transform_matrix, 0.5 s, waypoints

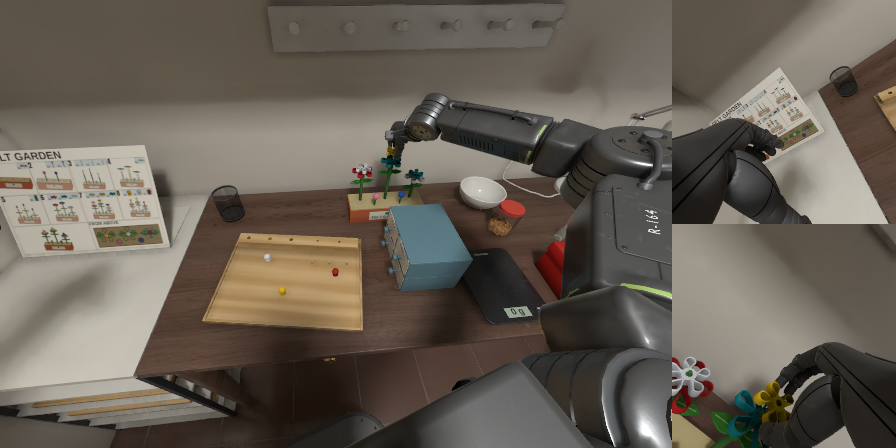R 661 -411 241, 23 -6 -97, 94 -25 24, 35, tips 12 16 104, 20 63 105, 5 63 105, -8 35 51, -18 33 46. L 459 336 353, 0 0 -100, -100 0 0, 81, tips 13 10 103, 18 -89 104, 3 -90 105, -11 -90 102, -24 -88 86. Base. Head -21 46. Camera 129 -29 592, 65 -25 -72, -35 -93 0
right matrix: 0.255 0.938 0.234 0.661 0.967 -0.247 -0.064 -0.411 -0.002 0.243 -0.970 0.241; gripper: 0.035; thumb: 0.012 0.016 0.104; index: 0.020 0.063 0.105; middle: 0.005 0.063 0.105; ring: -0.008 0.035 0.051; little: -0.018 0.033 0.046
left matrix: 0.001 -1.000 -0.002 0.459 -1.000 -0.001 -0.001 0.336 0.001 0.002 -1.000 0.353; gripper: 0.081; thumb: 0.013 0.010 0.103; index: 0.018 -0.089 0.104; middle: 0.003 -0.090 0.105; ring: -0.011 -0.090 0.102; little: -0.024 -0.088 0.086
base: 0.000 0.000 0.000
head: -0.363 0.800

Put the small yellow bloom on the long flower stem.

right matrix: 0.255 0.938 0.234 0.660 0.967 -0.247 -0.064 -0.409 -0.002 0.242 -0.970 0.232; gripper: 0.020; thumb: 0.012 0.019 0.103; index: 0.020 0.061 0.105; middle: 0.005 0.061 0.104
left matrix: 0.001 -1.000 -0.001 0.459 -1.000 -0.001 -0.001 0.336 0.001 0.001 -1.000 0.353
